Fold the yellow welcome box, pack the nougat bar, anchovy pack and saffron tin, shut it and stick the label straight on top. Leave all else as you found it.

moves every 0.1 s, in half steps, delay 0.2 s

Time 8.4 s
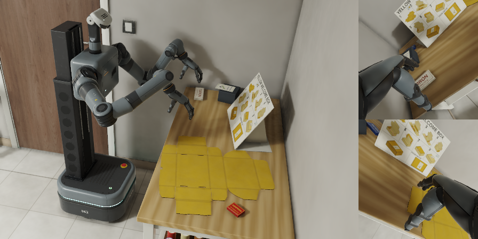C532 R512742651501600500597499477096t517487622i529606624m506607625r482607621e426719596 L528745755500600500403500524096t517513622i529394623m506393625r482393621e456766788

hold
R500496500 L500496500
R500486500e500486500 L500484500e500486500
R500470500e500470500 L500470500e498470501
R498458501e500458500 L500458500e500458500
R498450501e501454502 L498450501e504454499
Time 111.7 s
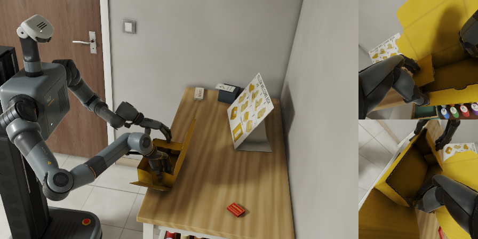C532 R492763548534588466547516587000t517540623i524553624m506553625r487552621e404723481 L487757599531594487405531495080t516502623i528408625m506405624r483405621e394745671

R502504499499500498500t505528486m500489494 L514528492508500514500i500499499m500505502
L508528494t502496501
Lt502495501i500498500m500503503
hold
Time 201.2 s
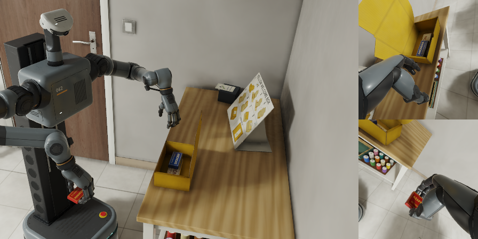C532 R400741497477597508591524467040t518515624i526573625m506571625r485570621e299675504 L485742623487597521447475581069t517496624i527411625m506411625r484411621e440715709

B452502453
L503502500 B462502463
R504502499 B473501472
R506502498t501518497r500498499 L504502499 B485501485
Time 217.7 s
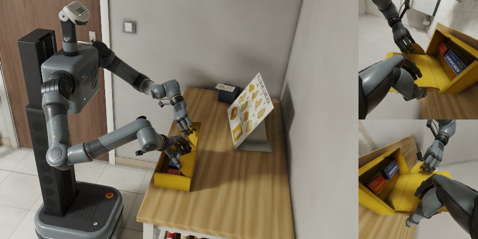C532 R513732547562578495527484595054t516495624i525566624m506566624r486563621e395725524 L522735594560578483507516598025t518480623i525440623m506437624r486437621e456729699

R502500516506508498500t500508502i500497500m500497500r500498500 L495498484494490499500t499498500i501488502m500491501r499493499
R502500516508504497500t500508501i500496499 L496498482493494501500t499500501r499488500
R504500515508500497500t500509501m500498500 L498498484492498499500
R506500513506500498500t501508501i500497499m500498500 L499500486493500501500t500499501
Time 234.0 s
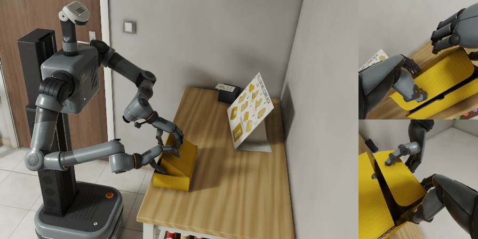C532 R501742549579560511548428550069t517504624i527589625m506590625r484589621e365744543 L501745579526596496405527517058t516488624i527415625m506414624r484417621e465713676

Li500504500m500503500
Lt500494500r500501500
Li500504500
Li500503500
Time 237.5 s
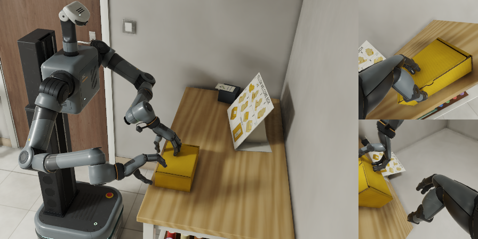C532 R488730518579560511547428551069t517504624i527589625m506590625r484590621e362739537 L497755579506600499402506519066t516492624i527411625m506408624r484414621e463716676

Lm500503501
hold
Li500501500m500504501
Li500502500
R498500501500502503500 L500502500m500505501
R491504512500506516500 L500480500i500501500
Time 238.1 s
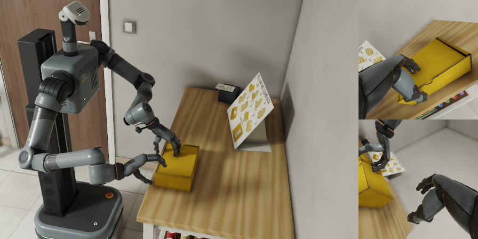C532 R487730518579560511548428551069t517504624i527589625m506590625r484590621e362739537 L496755579506600499402506519067t516492624i527411625m506407624r484413621e463716676

R480508523499510528500 L500452503m500505501
R472508535500512538500 L500430516500502503500t500502500m500501500r500498500
R468508543499514544500 L497430535501508504500
R469512548497516548500 L495458565503514508500e514490563
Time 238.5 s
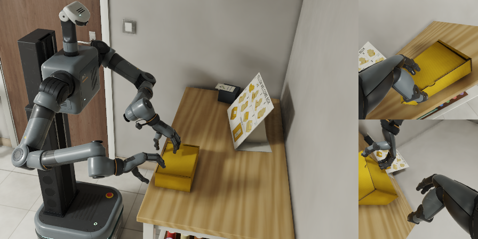C532 R483732522567574506564439547070t517504624i527589625m506590625r484590621e354732532 L496747581505600499402505520064t516493624i527412625m506412625r484413621e465714677

R470516546498516550500 L495488591506520511500e508500591
R472516545501516550500 L494500602507522512500t501501500e499506602
R471516543500516548500e516452465 L490500604507522512500
R471516543500516548500 L489500603508522514500
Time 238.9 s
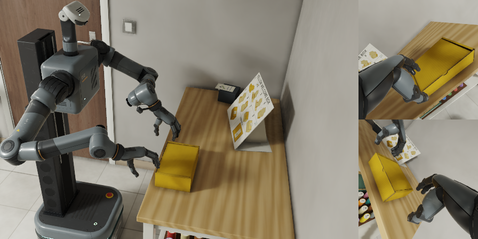C532 R475737532535594498587469539070t517504624i527589625m506590625r484590621e351720525 L495741598498600502406498533066t516494624i527412625m506412625r484411621e466713694

R471518543500516548500 L491500601508524514500
R472520542500516548500 L492502600506524513500
R474520541499516547500 L491502601506522513500
R478516533500512538500 L489502603507522512500e462478594
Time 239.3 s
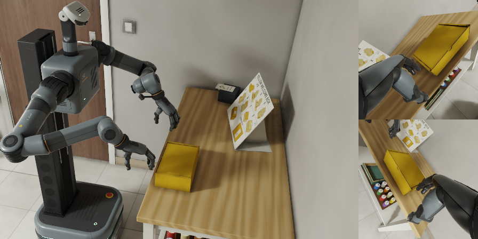C532 R466742542494600495596507526070t517504624i527589625m506590625r484590621e359709517 L492741623489599508415486550067t517495624i527412625m506412625r484411621e462714716

R485510522499508528500 L491500599507522512500
R491504512 L492500580506518511500
R498502504501502504500 L495500558505514509500
L498500530
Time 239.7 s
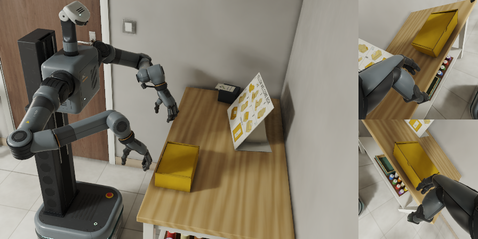C532 R463744546477597495595524520070t517504624i527589625m506590625r484590621e367703513 L490741641483598513423479560067t517495624i527412625m506412625r484411621e453709734

L500500510
hold
hold
hold
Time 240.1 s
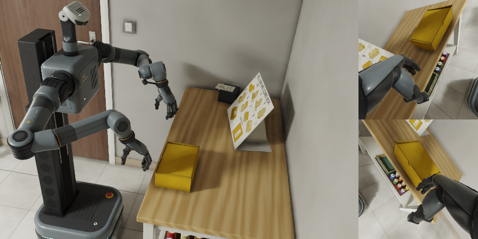C532 R463744546476597495595524520070t517504624i527589625m506590625r484590621e367703513 L490741645482597515426476562067t517495624i527412625m506412625r484411621e451708737

hold
R498498501
hold
R497498500 L498500501
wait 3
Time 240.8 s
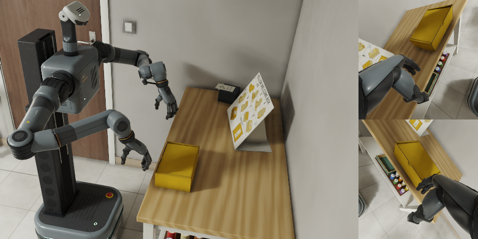C532 R462744546476597495595524520070t517504624i527589625m506590625r484590621e366703513 L490741645482597515425476562067t517495624i527412625m506412625r484411621e451708737

B500500502
B500500506
B501500513
B502500521
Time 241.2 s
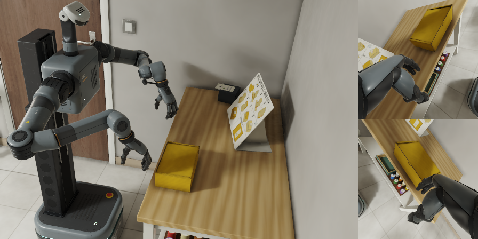C532 R463744547476597495595524521070t517504624i527589625m506590625r484590621e367703513 L490741646481597515425476561067t517495624i527412625m506412625r484411621e450708738

R502500503 L501500502 B502500528
B503500534
L500500503 B504500541
B504500546
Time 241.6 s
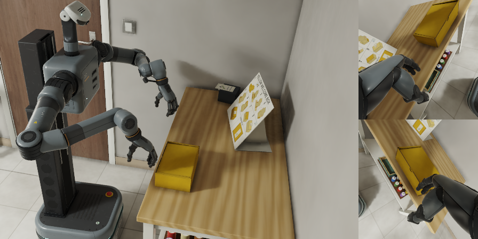C532 R473744556477597493593524529070t517504624i527589625m506590625r484590621e378703513 L490741657480597513420476554067t517495624i527412625m506412625r484411621e444708744

B504500552
B504500556
B505500562
R501500502500498500500 B506500566
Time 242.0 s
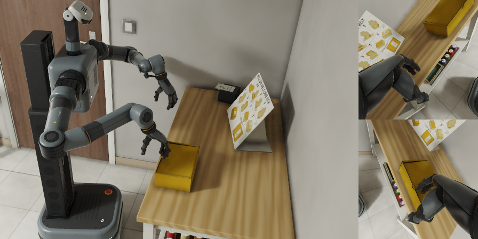C532 R487744573478597489587524544070t517504624i527589625m506590625r484590621e399703516 L487741676478597510412476541067t517495624i527412625m506412625r484411621e429708754

B506500570
L501500502 B506500575
B506501578
R498498501 B507501581
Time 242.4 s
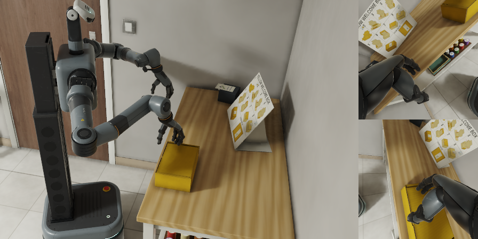C532 R500744596481597485576524560070t517504624i527589625m506590625r484590621e428703525 L481741697477597506406476524067t517495624i527412625m506412625r484411621e406708763

L498500501 B507501582
B507501583
B507501585
B507501586
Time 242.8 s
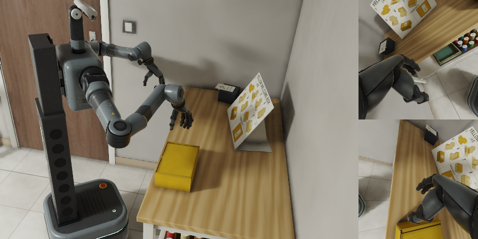C532 R511744634485597480557524578070t517504624i527589625m506590625r484590621e457703542 L465741726476597499403476497067t517495624i527412625m506412625r484411621e378708768

B507501585
R498500501 B507501584
B507501583
B506501581
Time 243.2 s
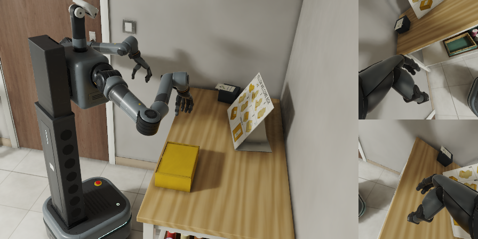C532 R511744665490597478538524589070t517504624i527589625m506590625r484590621e483703568 L446741745477597494406476475067t517495624i527412625m506412625r484411621e348708766

B506501578
B506501575
B506501571
B506501567
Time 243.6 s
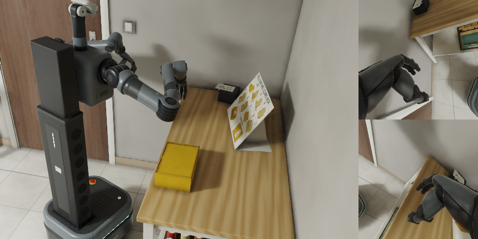C532 R504744698496597476516524596070t517504624i527589625m506590625r484590621e499703597 L422741760479597488415476454067t517495624i527412625m506412625r484411621e322708757

R500500497 B505501563
B504501558
B504501552
B504501547
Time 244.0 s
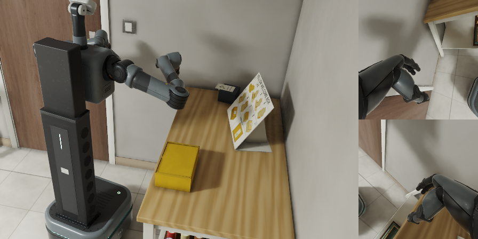C532 R493744723500597475497525597070t517504624i527589625m506590625r484590621e508703622 L400741767482597484425476438067t517495624i527412625m506412625r484411621e303708746

L502500499 B503501541
B503501535
B502501529
R502498499 B502500521
